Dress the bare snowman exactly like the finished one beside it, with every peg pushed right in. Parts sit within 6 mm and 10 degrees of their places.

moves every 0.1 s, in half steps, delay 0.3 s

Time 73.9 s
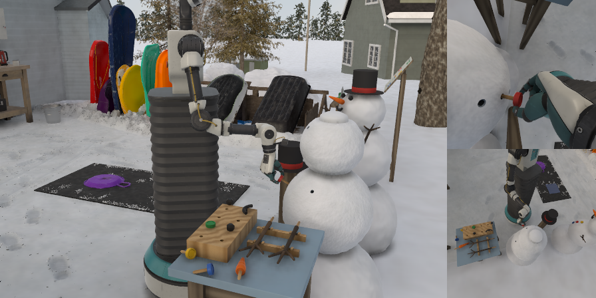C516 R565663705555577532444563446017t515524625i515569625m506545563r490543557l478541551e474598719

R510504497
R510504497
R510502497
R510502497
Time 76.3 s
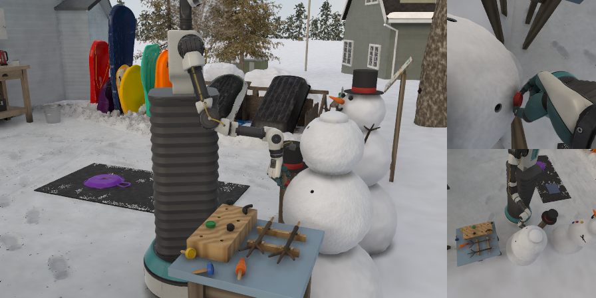C516 R572668702556577532444563446018t514524624i515569625m506545563r490543556l478541551e483596721

R496492502t501494500m500500506r500498505l501497503
R480474500m500500506r500499504l500498505
R460458497t501499500m500500506r500497504
R448450496m500499505r500498504l500500502
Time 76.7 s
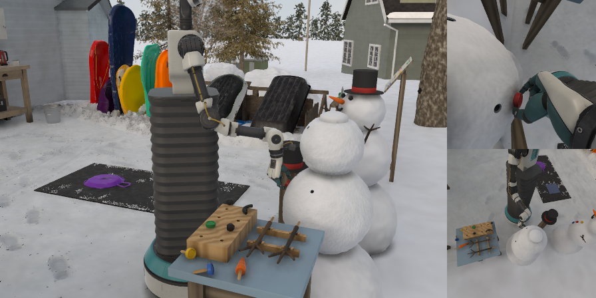C516 R572668702556577532444563446028t514517624i515576625m506544566r490542558l478540552e483596721

R452452498m500499504l501500502
R470468501r500500502
Rr500500502l501500502
Rl500500502
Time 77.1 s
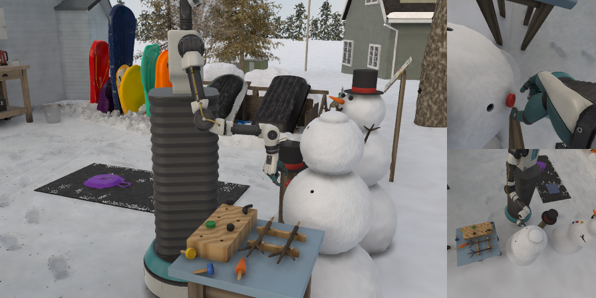C516 R565661702556577532444563446029t515516624i515577625m506543572r490539563l478539556e472597715

hold
Rr500501501l500500501
hold
R498496498t500501500
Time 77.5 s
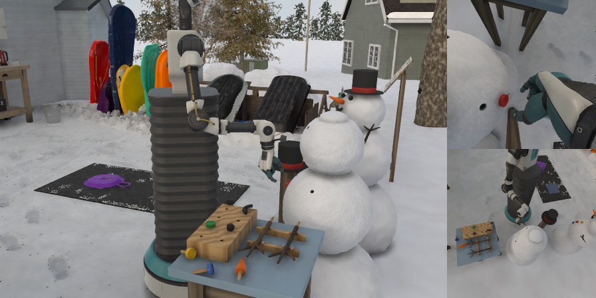C516 R562658702556577532444563446029t515516624i515577625m506543574r490539565l479539559e470597714

R489494489494492505500t500506500i500495500r500500499
R480492478491482507500t500501500i500500501r499500500
R473490466485472511500t500506499i500495499r500500499
R468490461483468514500t500499500i500501500r500500501
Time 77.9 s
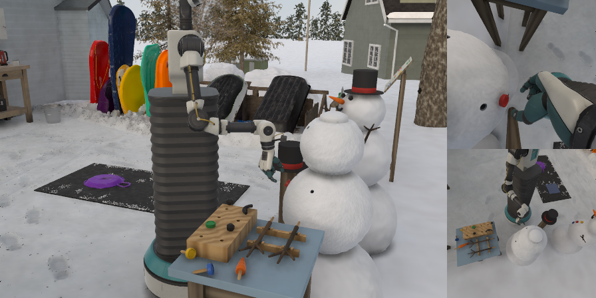C516 R561658700553578533445561443025t515519624i515575625m506543574r490540566l479539559e470596713

R464488457481466516500
R464488457481464516500
R464486459481464514500
R464486459481464514500
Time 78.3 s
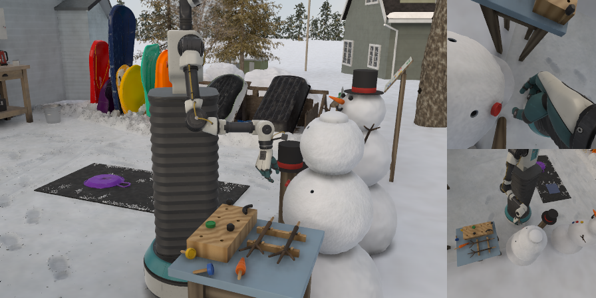C516 R554657692539586533454549426025t515519624i515575625m506543574r490540566l479539559e468595708

R464486457481464516500
R464486459481464516500
R466486459481464516500
R465488461481466516500
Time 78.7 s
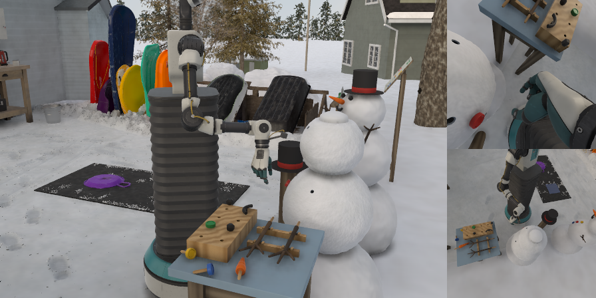C516 R548655685524592531468537413026t515518624i515575625m506543574r490540566l479539559e464592703

R466486459481466516500
R464488459481466516500
R466486459481464516500
R467488461481464518500
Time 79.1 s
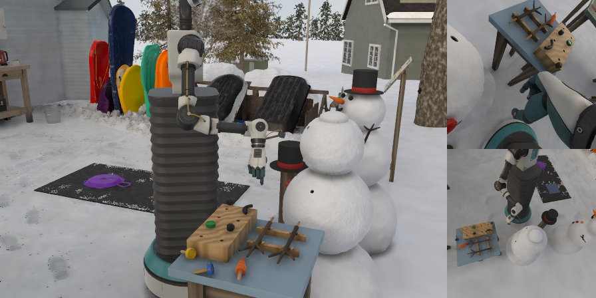C516 R540653676508597523486524404026t515518624i515575625m506543574r490540566l479539559e459589698

R469486463481464518500
R467488463481466518500
R467486463481466516500
R467488463481466516500
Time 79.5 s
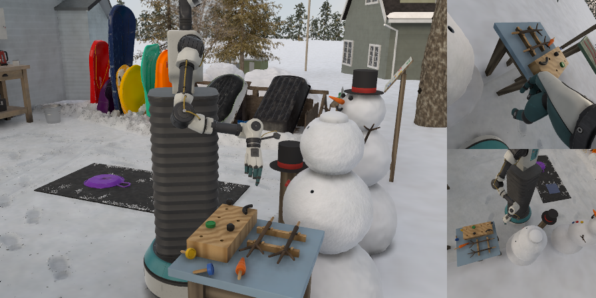C516 R533651668492599511508512401026t515518624i515575625m506543574r490540566l479539559e454585693

R469486465481466518500
R469488465481466518500
R471488464481464518500
R469490467481464518500
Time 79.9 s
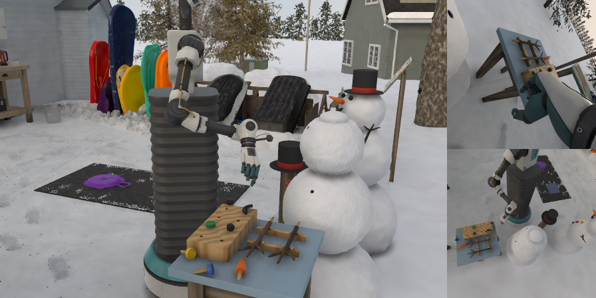C516 R526649659481598496530502405026t515518624i515575625m506543574r490540566l479539559e449581688

R471488466481466518500
R471488468481466518500
R473488468481466518500
R473490470483466517500
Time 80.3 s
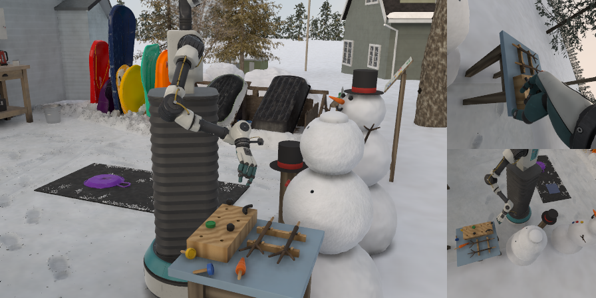C516 R519647651471593476554495416026t515518624i515575625m506543574r490540566l479539559e443575684

R474490472483466517500
R476490474481466518500
R478492478481466518500
R480492480481466518500
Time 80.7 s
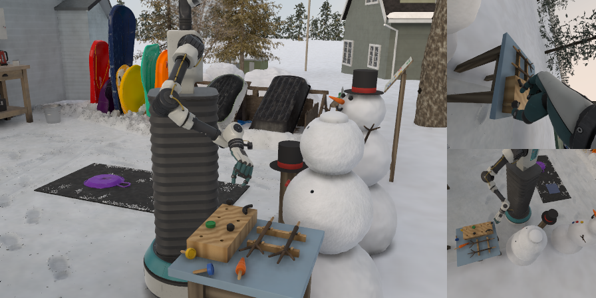C516 R513645644468585459573494432026t515518624i515575625m506543574r490540566l479539559e439568679

R483494485483466517500
R487494489485468517500
R491496493489474515500
R496496496491480511500
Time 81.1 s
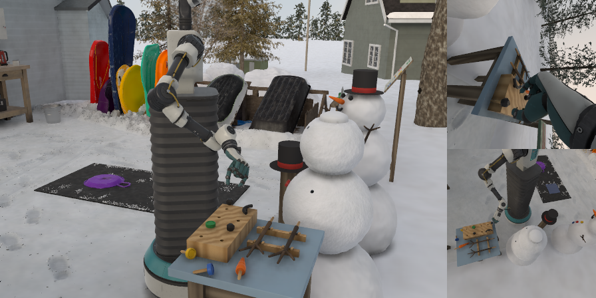C516 R510644640470577444586496448026t515518624i515575625m506543574r490540566l479539559e436562677

hold
R500496502
R500496502500498500500
hold
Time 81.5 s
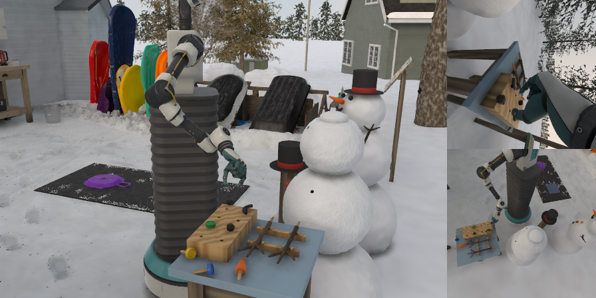C516 R508643638473571435592500461026t515518624i515575625m506543574r490540566l479539559e435560676

hold
hold
hold
hold
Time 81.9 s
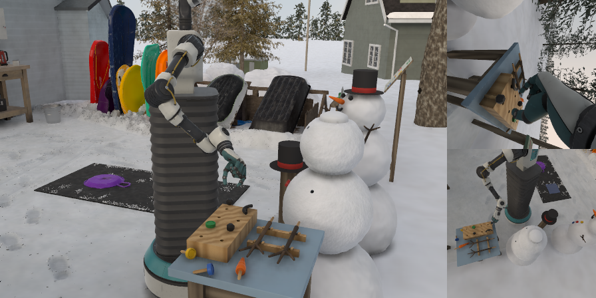C516 R508643638473571435593500462026t515518624i515575625m506543574r490540566l479539559e434559675

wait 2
R499520494
R497546484
R492562479
R492560481t500505500i500495500
R495550484
R497538490500500500500t500505500i500495500
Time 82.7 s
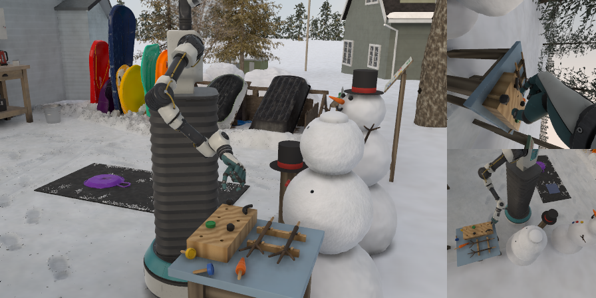C516 R507652635473571435592500462025t515518624i515575625m506543574r490540566l479539559e434567681

R499520494t500504500i500495500
R500506498t500504500i500495500
Rt500504500i500495500
R500498502t500505500i500495500
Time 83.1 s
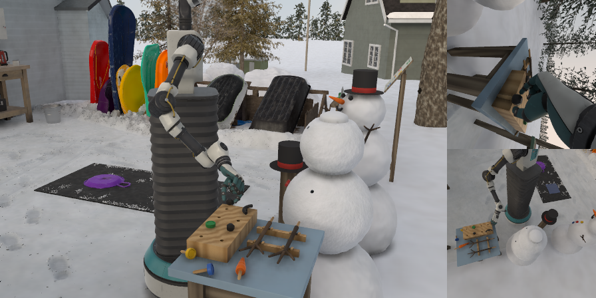C516 R506659633473571435592500462016t515524624i515569626m506543574r490540566l479539559e435574686

Rt500503499i500496499
Rt500509497i501490497m500500498r500500498l500501499
Rt501515496i502484495m500500497r500500497l501500497
Rt501517495i502484495m500500497r500500497l501500497
Rt502517495i503484495m500500497r500500497l501501497
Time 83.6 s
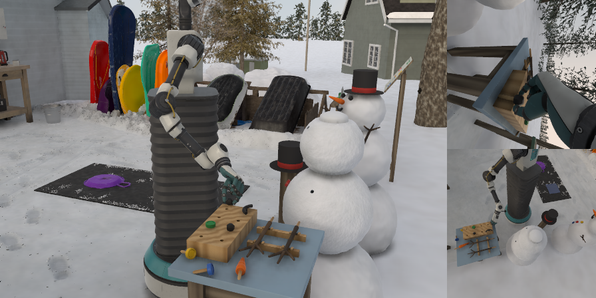C516 R506659632473571435593500462013t515526625i515567626m506543574r490540566l479539559e435574686

R502482502t502517495m500500497r500500497l501500498
R502454500i503483495m500500497r500500497l500500498
R502430500m500500497r500500497l500500498
R502418502
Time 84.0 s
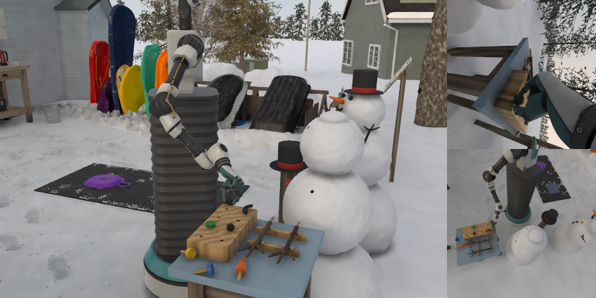C516 R506659632473571435592500462012t515527624i516566625m506543570r490540562l479540556e435573686

R513420513497500494500m500500497r500501497l500501498
R532426527494500482500
R552434544492498475500
R569436556493496470500m500501498r499501499l500501499
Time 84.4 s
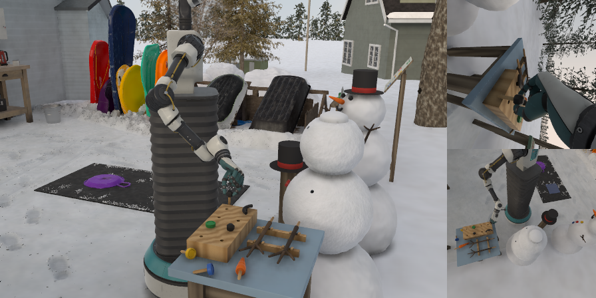C516 R506647632474571435593500462012t515528624i516566625m506543566r490540559l479540553e435558674

R578436562493496470500
R580436563495494470500
R578436564498494472500m500501499r500501499l500501499
R578434564498494474500
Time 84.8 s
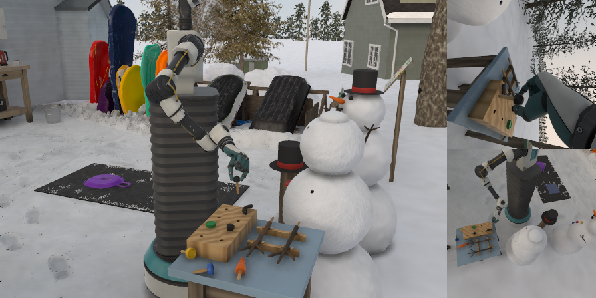C516 R519633642489572431591480465012t515528624i516566625m506544563r490541557l478541552e437556673

R578432564498494474500
R576430562498494474500
R574430562500494472500
R574430562500494472500
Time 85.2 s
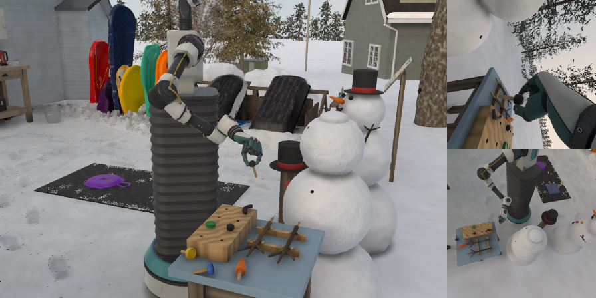C516 R534621654505571430587463468012t515528624i516566625m506545562r490542556l478542551e439565677

R574430562500492474500
R574428562500492474500
R573426560500492472500
R571426560502492472500
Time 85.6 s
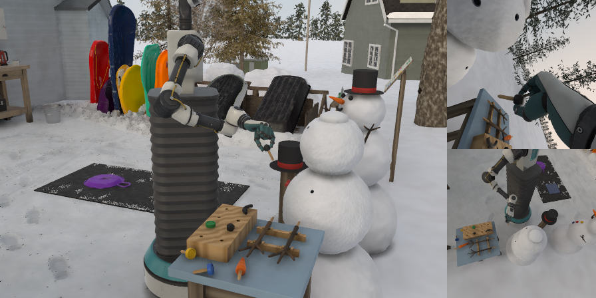C516 R549607665520569430580448472013t515528624i516566625m506545562r490542556l478542551e443576685

R569430556502492472500
R567436552502492472500
R560448547502494474500
R549464538502494476500
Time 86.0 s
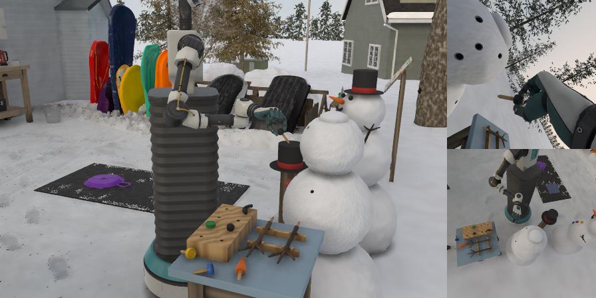C516 R564593676536564432571434475013t515528624i516566625m506545562r490542556l478542551e452588697

R534480525500496482500
hold
R504496504t503516496r500501500
hold
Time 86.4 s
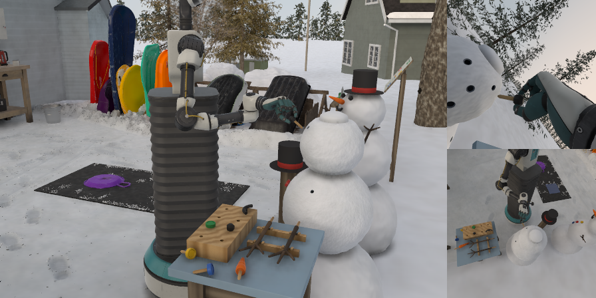C516 R573586683547558434561424477013t515528624i516566625m506545562r490542556l478542551e460594706

hold
hold
hold
R502498504
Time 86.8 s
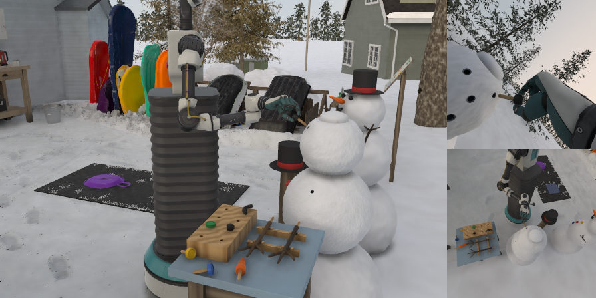C516 R575585684549557434559423477013t517527624i516565625m506545562r490543556l478542551e460594707

R504502502500500498500
R508506501
R510508501
R510506503
R510504503
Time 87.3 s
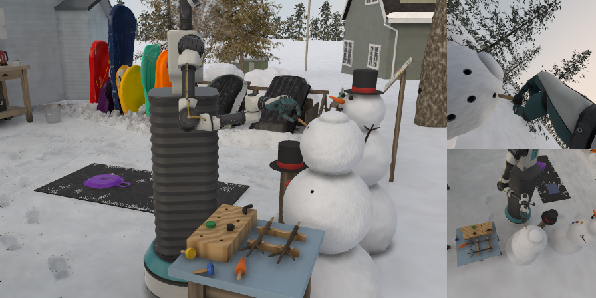C516 R575586684549557434559422477013t517527624i516565625m506545562r490543556l478542551e460594707

R510504505
R510504503
R510506503
R510504503
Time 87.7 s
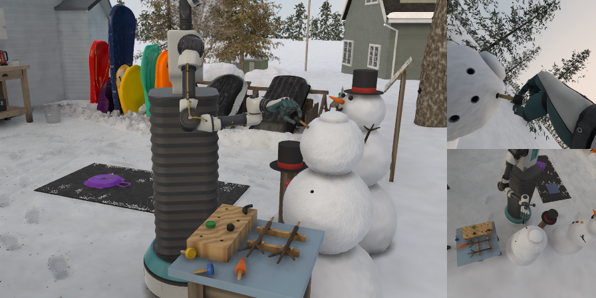C516 R577588684549557434559422477013t517527624i516565625m506545562r490543556l478542551e462595708

R510506503
R510504503
R510504503
R510504503
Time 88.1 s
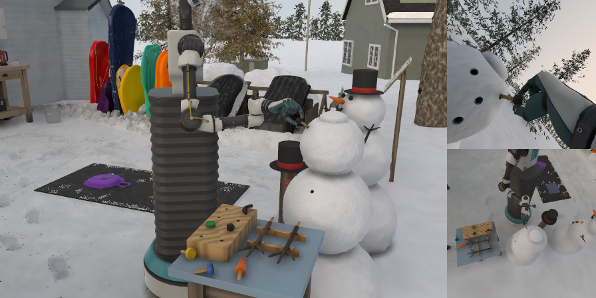C516 R579589684549557434559422477013t517527624i516565625m506545562r490543556l478542551e463595710

R510506503
R510504503
R510504503
R510506503
